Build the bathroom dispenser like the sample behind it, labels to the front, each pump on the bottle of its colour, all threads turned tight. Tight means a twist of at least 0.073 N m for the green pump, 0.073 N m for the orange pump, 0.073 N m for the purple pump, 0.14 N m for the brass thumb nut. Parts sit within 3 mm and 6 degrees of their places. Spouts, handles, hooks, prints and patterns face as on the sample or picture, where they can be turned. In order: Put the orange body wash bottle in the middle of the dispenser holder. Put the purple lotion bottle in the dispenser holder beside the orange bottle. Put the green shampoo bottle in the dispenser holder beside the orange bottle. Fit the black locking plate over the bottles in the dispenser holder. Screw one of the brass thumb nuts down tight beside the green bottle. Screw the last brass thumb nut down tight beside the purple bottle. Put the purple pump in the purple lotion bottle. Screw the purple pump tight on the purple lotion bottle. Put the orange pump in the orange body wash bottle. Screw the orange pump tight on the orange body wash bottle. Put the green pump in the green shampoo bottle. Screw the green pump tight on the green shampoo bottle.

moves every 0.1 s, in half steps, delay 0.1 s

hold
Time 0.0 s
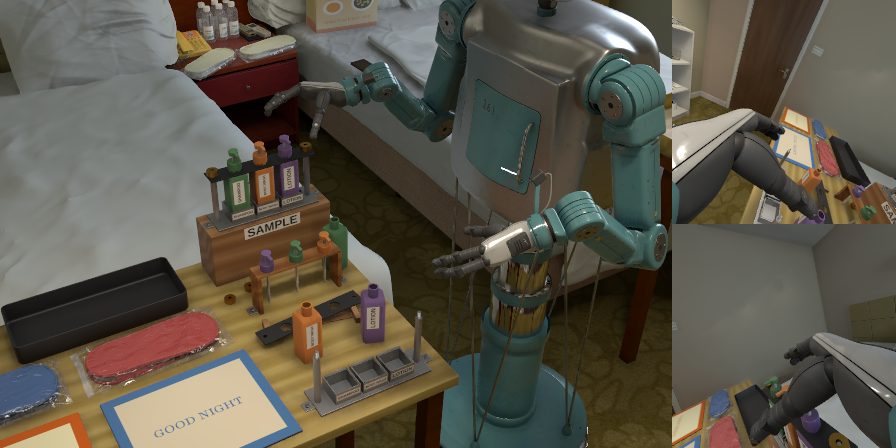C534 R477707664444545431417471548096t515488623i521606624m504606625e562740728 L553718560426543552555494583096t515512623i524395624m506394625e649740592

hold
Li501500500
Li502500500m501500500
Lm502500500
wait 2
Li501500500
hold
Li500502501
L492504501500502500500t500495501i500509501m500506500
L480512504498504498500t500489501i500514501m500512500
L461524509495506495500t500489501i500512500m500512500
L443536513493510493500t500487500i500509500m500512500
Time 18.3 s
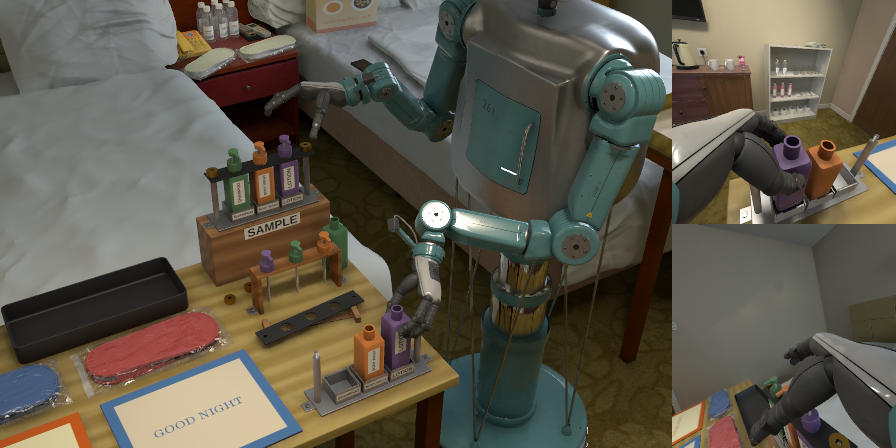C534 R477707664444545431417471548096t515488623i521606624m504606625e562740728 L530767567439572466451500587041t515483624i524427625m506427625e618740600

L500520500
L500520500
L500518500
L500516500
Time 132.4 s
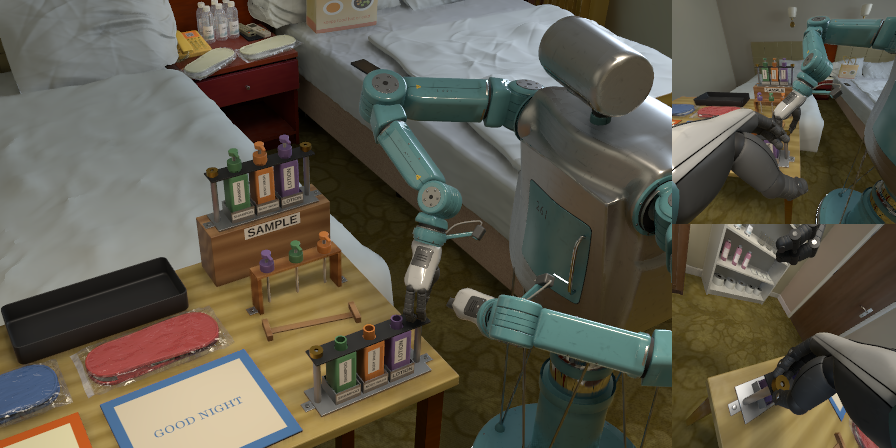C534 R541765573501600500445500416014t508532623i525559624m506564625e525691657 L566737536538577552580501440058t515490624i524417625m507417625e634708477

R496496500500526502500t510529488
hold
R496498500500504500500
Rt513529488
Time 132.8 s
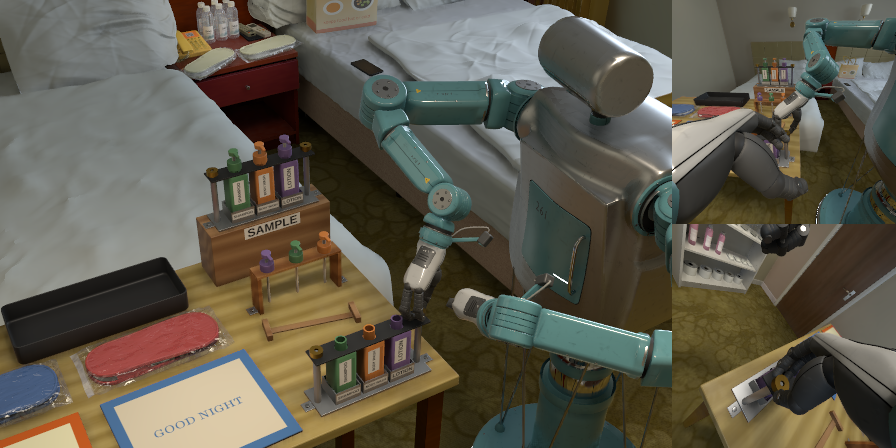C534 R541765573500600499437500423014t508532623i525559624m506564625e525693655 L565737536538577552580501440058t515490624i524417625m507417625e634708477

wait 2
R496496500t507515495i498495498m500491496
Rt499500500i500499500m500499500
Rt500499500i500501500m500501500
R496496500t500499500i500502500m500501500
Rt501499500i500502500m500502500
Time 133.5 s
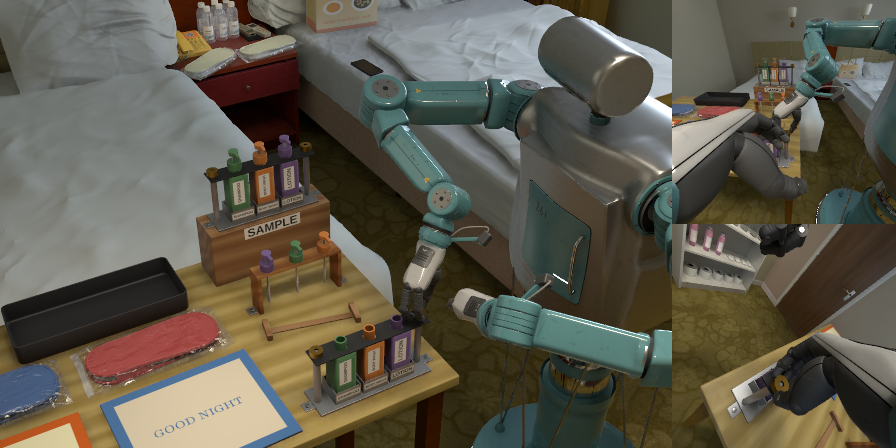C534 R541765573500600499436500423017t507530623i525559624m506565625e525692655 L565737536538577552580501440058t515490624i524417625m507417625e634708476

Rt500499500i500502500m500503500
Rt504495500i500506500m500504500
Rt506494501i499508501
Rt506496501
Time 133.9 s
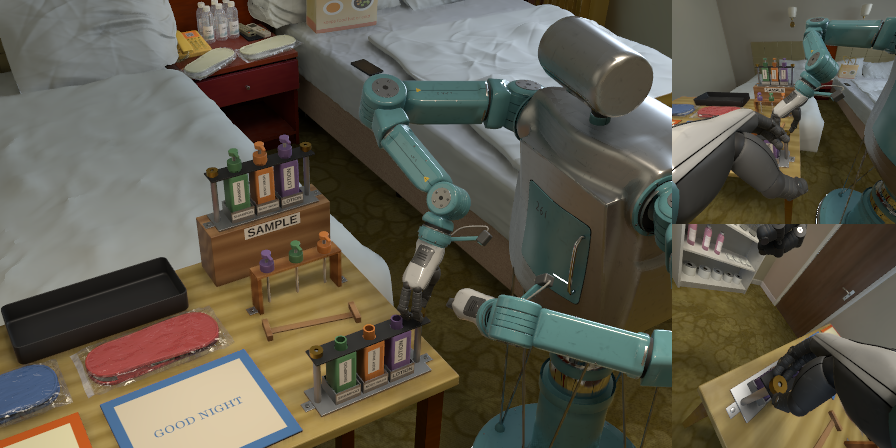C534 R541764573500600499436500423023t508528623i525563625m506568625e525692655 L565737536538577552580501440058t515490624i524417625m507417625e634708477

Rt504499501i499503501
R500498500i499500500 L503500492
R500494500 L509500477
R500482500 L518498453
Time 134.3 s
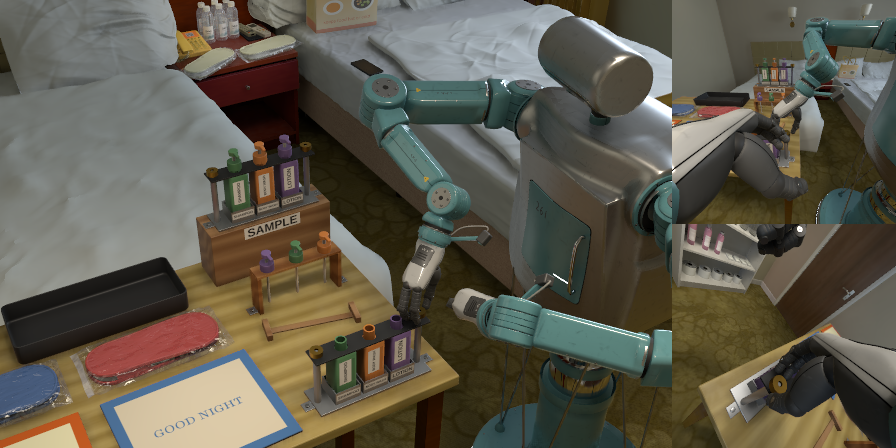C534 R541764573500600500436500423031t514524624i524569626m506570625e525692655 L566737535538577552580501440058t515490624i524417625m507417625e635708476

R500468500t501500500 L530498430
R485458510 L538500413
R459456525e504466546 L542500400
R432462540500498500500e505468572 L542498400498500498500
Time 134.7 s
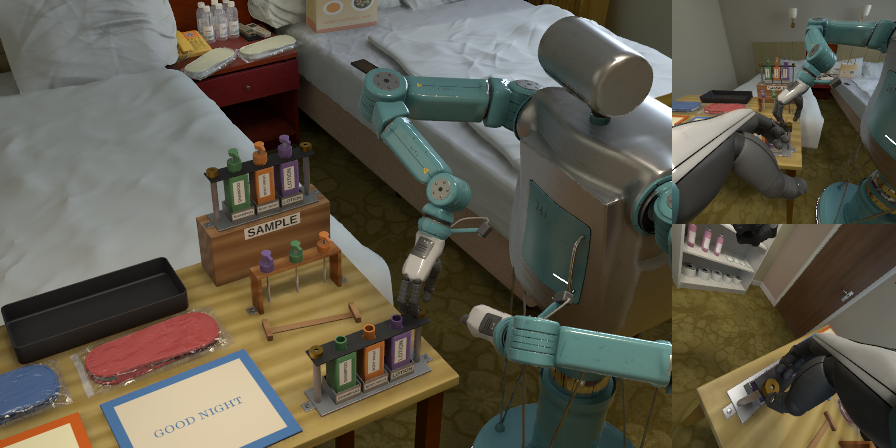C534 R540758574500600500436500423030t515524624i524569625m506570625e525689657 L571737522537577552580501440058t515490624i524417625m507417625e642707475

R412474551e508480582 L539498409
R402486558500498500500e510494585 L531498426
R401492561500496500500e514498579 L522498447
R401496561 L512500470
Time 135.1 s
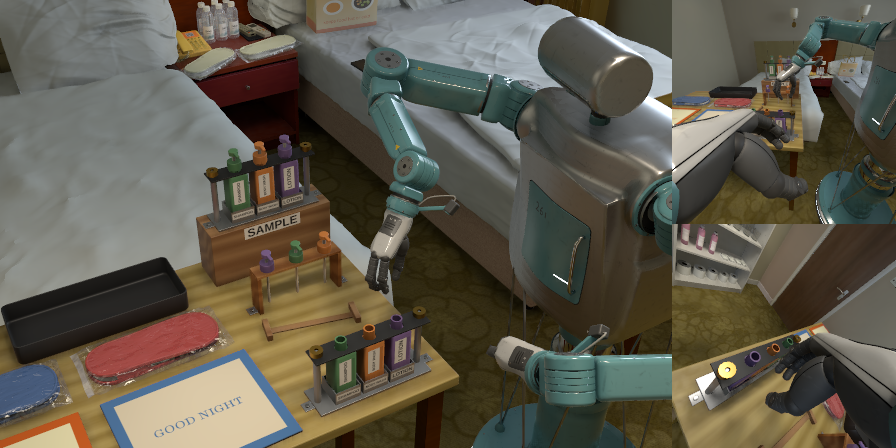C534 R523752584500600499437500422030t515524624i524569625m506570625e527684673 L579737503538577552580501441058t515490624i524417625m507417625e648706475

R398496559500498500500
R398498559500498500500 L502500498500500498500
R401496561 L500500500
R401496561500496502500
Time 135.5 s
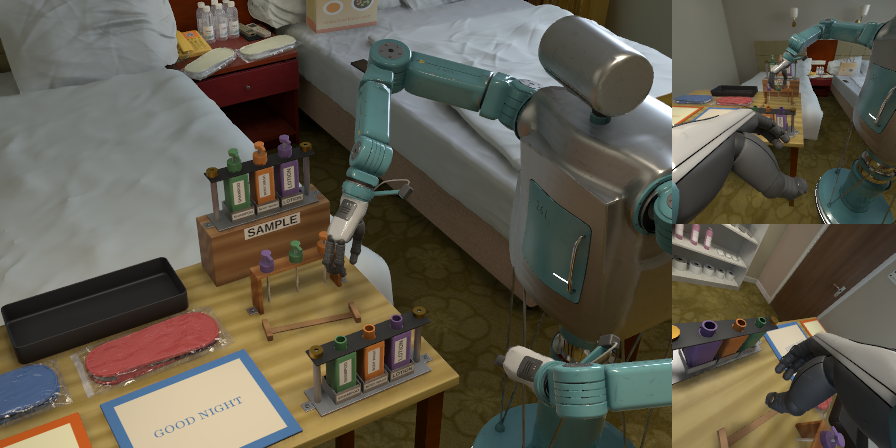C534 R500752598501600499439500421030t515524624i524569625m506570625e531686687 L581736499538577552580500441058t515490624i524417625m507417625e649705475

R400496559e506506519
R400498559
R400500559500498500500
R406506556500496500500
